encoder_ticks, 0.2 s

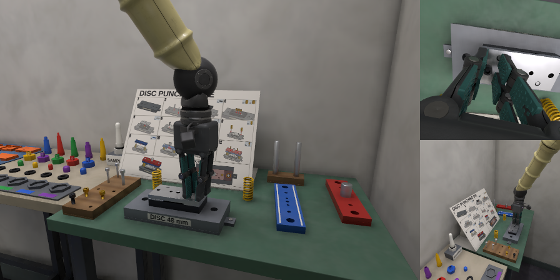R joints 148 -14 -27 130 47 -35 142, 540 -355 874, 0 0 -100, 36 93 0, 19. Torso joints 521. Base. Camera 21 -429 1114, 97 8 -24, 8 -100 0
3733,1894,1738,3526,2582,1648,3663,19,521,0,0,2048

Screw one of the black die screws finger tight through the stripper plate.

3751,1936,1767,3525,2515,1677,3520,19,521,0,0,2048
